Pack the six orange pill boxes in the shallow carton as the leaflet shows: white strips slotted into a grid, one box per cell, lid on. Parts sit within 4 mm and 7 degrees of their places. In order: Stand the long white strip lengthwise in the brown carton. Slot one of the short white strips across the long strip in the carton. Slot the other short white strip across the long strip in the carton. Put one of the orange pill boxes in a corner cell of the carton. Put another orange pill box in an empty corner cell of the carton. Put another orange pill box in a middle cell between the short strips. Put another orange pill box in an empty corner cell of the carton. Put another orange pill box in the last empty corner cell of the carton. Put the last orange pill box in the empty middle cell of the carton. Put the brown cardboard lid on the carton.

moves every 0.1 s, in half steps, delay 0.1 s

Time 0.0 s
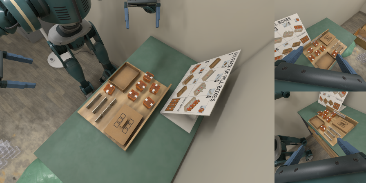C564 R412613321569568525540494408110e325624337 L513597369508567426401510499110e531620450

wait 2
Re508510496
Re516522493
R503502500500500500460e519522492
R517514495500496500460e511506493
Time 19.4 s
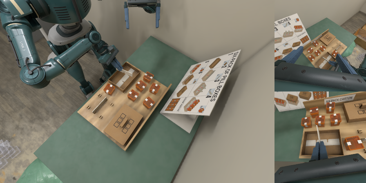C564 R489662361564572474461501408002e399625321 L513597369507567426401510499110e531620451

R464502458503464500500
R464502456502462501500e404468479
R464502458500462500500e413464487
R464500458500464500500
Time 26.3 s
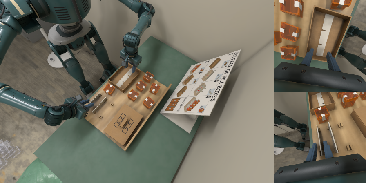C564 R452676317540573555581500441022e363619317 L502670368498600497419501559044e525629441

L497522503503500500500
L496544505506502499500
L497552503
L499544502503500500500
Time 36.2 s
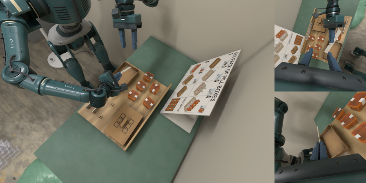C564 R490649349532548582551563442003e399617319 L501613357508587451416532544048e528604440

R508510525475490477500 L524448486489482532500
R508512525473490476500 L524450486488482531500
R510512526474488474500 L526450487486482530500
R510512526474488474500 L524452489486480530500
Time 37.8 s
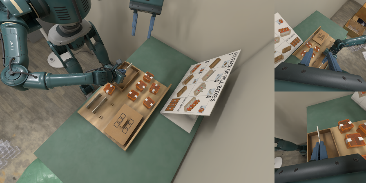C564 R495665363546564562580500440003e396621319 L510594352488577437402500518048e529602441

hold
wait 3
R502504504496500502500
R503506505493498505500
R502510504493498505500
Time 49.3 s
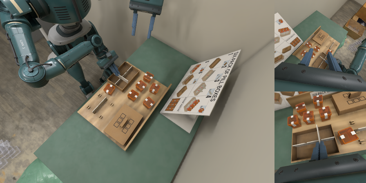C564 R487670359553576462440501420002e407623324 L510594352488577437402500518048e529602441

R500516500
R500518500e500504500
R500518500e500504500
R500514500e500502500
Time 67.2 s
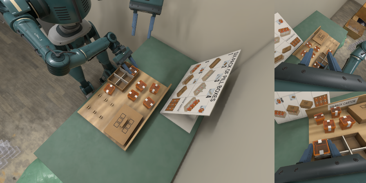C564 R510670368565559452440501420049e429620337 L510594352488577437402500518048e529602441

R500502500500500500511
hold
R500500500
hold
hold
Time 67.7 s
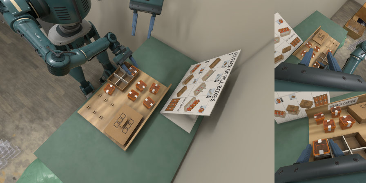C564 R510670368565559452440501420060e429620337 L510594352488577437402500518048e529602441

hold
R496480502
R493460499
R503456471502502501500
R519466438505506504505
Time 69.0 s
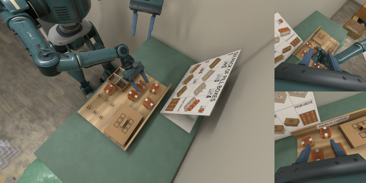C564 R524661331555567450432501427065e425613333 L510594352488577437402500518048e529602441

R529506439503504503500
R522510454502504501500
R513512474
R506512489500500500500
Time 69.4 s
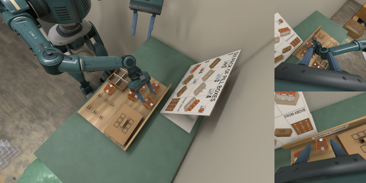C564 R530663319552569449429502429065e428614335 L510594352488577437402500518048e529602441

R504508498
hold
hold
hold
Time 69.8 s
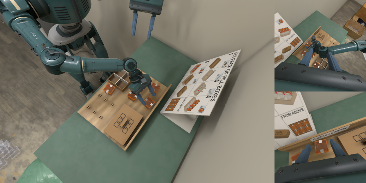C564 R531664319552569450430502429065e428615336 L510594352488577437402500518048e529602441

hold
R503514500
R505528497499500502500
R507532495
R507528495500500500460
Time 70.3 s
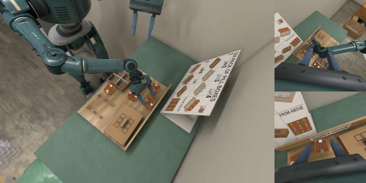C564 R531668318552569449430501429065e429617338 L510594352488577437402500518048e529602441

R505518497500500500460
R501508498500500500460
R500502497500500500460
R498502499500500500490
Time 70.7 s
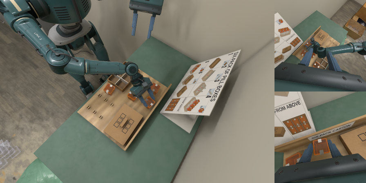C564 R532671317552569449430501429049e430619339 L510594352488577437402500518048e529602441

R500502500500500500490
R500502500500500500490
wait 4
R500476500
R495450503
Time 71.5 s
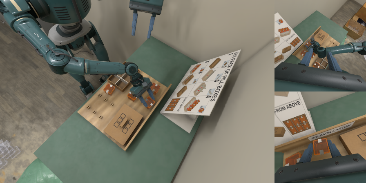C564 R532671317552569449430501429049e430618338 L510594352488577437402500518048e529602441

R480430515500498500500
R462430528500496500500
R439446544500494500500e451462455
R424470557502492501500e441472455
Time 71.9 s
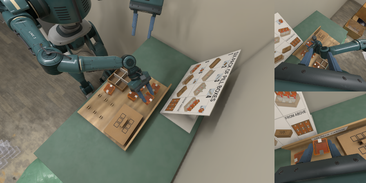C564 R526657322553568450431501427049e422610331 L510594352488577437402500519048e529602441

R414488562502492501500e442484461 Le498506499
R413496563502492501500e447494467
R413504563502490501500e450496473
R418504560500490500500
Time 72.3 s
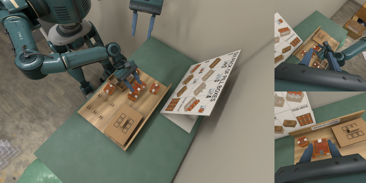C564 R510654333556569453435501424049e413608324 L510594352488577437402500519048e529603441

R430508552500492500500
R445510540
R464514525500498503500
R486514512
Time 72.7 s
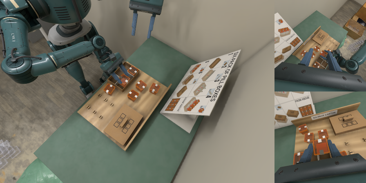C564 R495655344559568457440501420049e405608321 L510594352488577437402500519048e529603441

R497510503
hold
hold
hold
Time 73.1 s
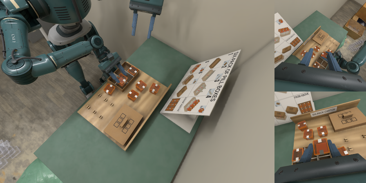C564 R493657345558569457440501420049e405609321 L510594352488577437402500518048e529603441

hold
R499512502
R499526502498498499500
R499542502
R499548502e499524502
R500544500e505516504
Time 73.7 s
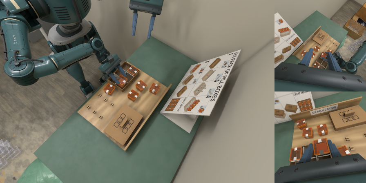C564 R493663346559568457441501420049e405614321 L510594352488577437402500519048e529602441

R500538500
R499522502
hold
hold
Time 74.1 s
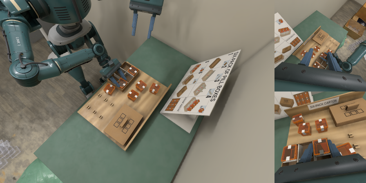C564 R493670346559568457441501420049e405616321 L510594352488577437402500518048e529603441

hold
hold
R500500500500500500511
hold
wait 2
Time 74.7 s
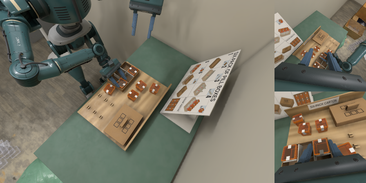C564 R493670346559568457441501420058e405616321 L510594352488577437402500519048e529603441

hold
hold
R495476503500498500500
R492456507500494500500
R501456506498484499500
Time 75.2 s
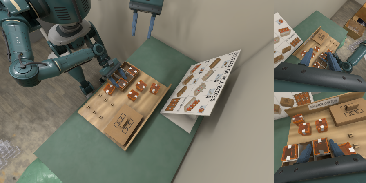C564 R493666346560568458442501419060e404613321 L510594352488577437402500518048e529603441

R513470503500472497505
R521484499500466497500
R524494496500464497500
R524500496500462497500e473484491
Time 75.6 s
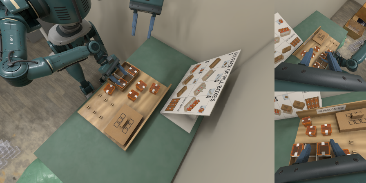C564 R495661347568567470459500409065e398610318 L510594352488577437402500519048e529603441

R524502496500462497500
R525500494500462497500
R525502497500462497500
R525498494500464497500
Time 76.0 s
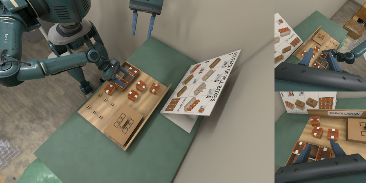C564 R500661346574566487483500401065e395608317 L510594352488577437402500519048e529602441

R524500496500464497500
R524500496501462498500
R524500496503464497500
R521496494501470496500
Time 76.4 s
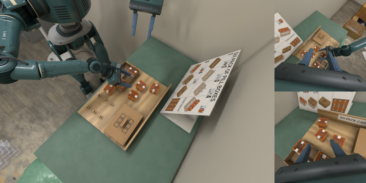C564 R505661346576565508511500401065e396601318 L510594352488577437402500518048e529602441

R518496494498478496500
R518496494498480496500
R517502498500474500500
R520504498501468498500
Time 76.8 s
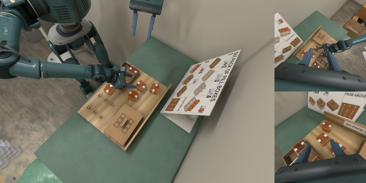C564 R510661344574563524531500405065e399603319 L510594352488577437402500518048e529602441

R524502499500462497500
R524500499500462497500
R524500499501462496500
R524502499503464497500
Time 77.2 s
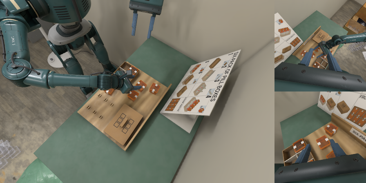C564 R514661344567562541552500415065e403615321 L510594352488577437402500518048e529602441

R521504499501468498500
R518506499500474497500
R514510501500482497500
R510514503
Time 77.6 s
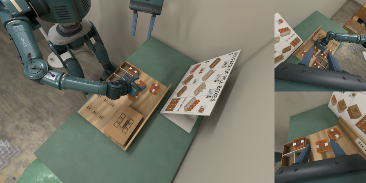C564 R519662343556560558572499431065e416621328 L510594352488577437402500518048e529602441

R505512504500498500500
hold
hold
hold
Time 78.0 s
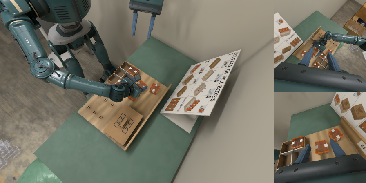C564 R520664344555559559574499432065e417622329 L510594352488577437402500519048e529602441

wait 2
R503514505
R507526511
R508532512
R507528508500500500460
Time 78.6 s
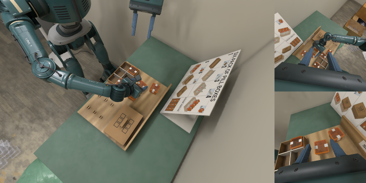C564 R521667345555559559574500432065e419624331 L510594352488577437402500518048e529602441

R503518505500500500460
R500508503500500500460
R500502500500500500460
R501502498500500500490
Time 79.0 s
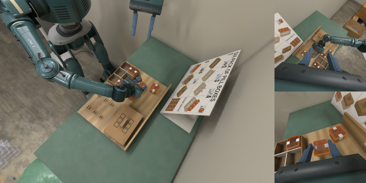C564 R522670346555559559574499432049e420626332 L510594352488577437402500518048e529602441

R500502500500500500490
R500502500500500500490
hold
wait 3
R500476500
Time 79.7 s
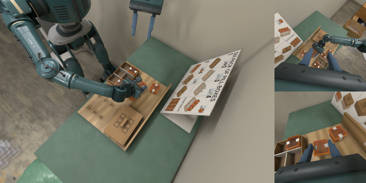C564 R522670346555559559574500432049e420626332 L510594352488577437402500519048e529602441

R496450502
R484428510500498500500
R466426524500494500500
R441446538500490500500
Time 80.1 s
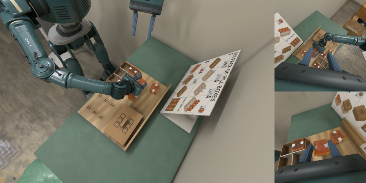C564 R519659348554559559574499433049e414619327 L510594352488577437402500519048e529602441

R423472548500488500500e427480459
R424496547503488500500e440492469
R440506539503490500500
R466514524
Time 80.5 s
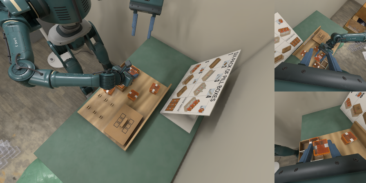C564 R505654357550559563579499439049e401617320 L510594352488577437402500519048e529603441

R484516510500496500500
R496510502
hold
hold
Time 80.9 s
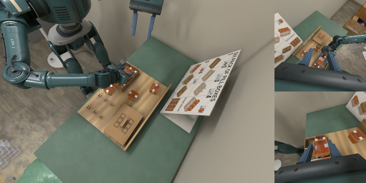C564 R501657359548559565581499441049e400618320 L510594352488577437402500519048e529603441

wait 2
R500512503
R499526504
R499542504
R500546500
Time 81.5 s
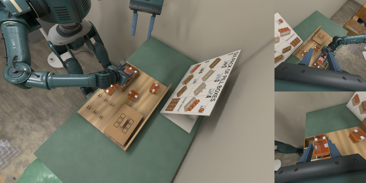C564 R501660359548559565581499441049e400621320 L510594352488577437402500518048e529603441

R500546500
R500536500
R500522500
hold
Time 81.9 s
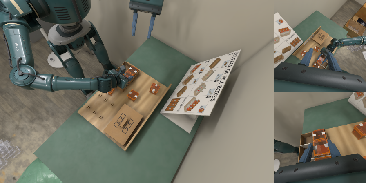C564 R501669360548559565581499441049e400625322 L510594352488577437402500518048e529603441

hold
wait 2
R500500500500500500511
hold
hold
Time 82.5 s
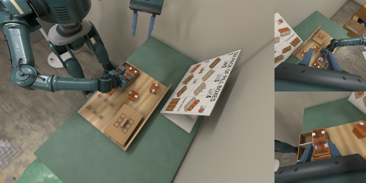C564 R501669360548559565581499441054e400625322 L510594352488577437402500518048e529603441

R500500500
hold
hold
R495480493
R487462484
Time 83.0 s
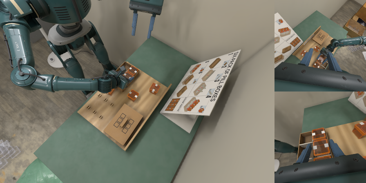C564 R501668359548559565581499441060e400624321 L510594352488577437402500518048e529603441

R470458468499496502500
R450468454496492505505
R436480443495488503500
R430490441495488503500
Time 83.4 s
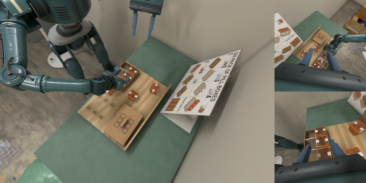C564 R491661350544562565583499445065e392620318 L510594352488577437402500519048e529603441

R430498441493488505500e458484489
R434504444493488505500e463482491
R445508456496490505500
R460510467497492503500
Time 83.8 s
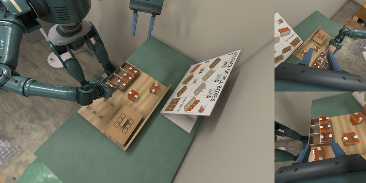C564 R478662338537566566587499451065e384617316 L510594352488577437402500518048e529603441

R479512485
R494514498
hold
hold
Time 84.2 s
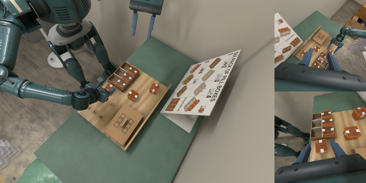C564 R475664337535566566588499453065e382618316 L510594352488577437402500518048e529603441

hold
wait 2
R502514504
R502528510500498500500
R504534511
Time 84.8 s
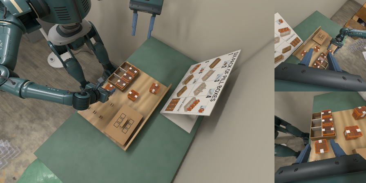C564 R475667337535566566589499454065e383619316 L510594352488577437402500519048e529603441

R505528509499500502460
R503518505500500500460
R500510503500500500460
R500502500500500500460
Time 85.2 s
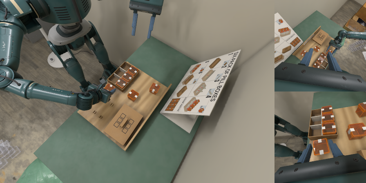C564 R476671339535566566589500454050e384621317 L510594352488577437402500518048e529603441

R500500500500500500490
R500500500500500500490
R500500500500500500490
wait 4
R500474500
R502448501500502500500
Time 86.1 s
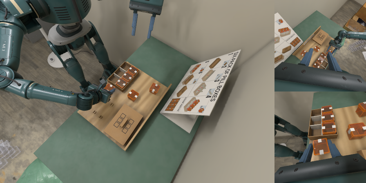C564 R476671339535566566589500454049e384621317 L510594352488577437402500518048e529603441

R507428508500510500500
R510428516500520500500
R515446523500530500500
R517472527500536500500
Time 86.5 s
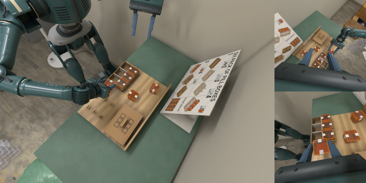C564 R477656341541567562583500445049e379614315 L510594352488577437402500519048e529603441

R519490528501536498500
R517498527501536498500e481476498
R519500528500538500500e491472498
R516500528500540500500
